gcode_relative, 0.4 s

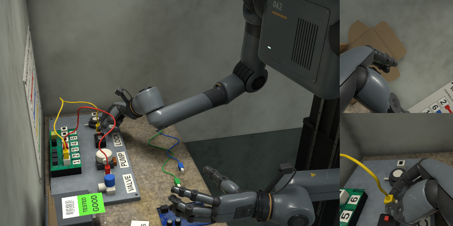R 500 -425 57, 71 -9 -69, -25 -96 -12, 1, tips 21 35 123, 25 61 124, 6 44 66, -13 40 59. L 446 138 218, 47 -88 8, -88 -47 -4, 96, tips 17 13 122, 29 -106 123, 6 -107 125, -18 -107 121. Base. Camera 788 772 788, -36 -80 -49, -92 40 2

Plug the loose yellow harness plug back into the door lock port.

T1 G91 G1 X-0.9 Y-1.3 Z5.0 A0.0 B0.0 C0.0 S0.0
T2 G91 G1 X0.0 Y-0.8 Z-0.3
M100 (base) 0.1 0.0 0.0
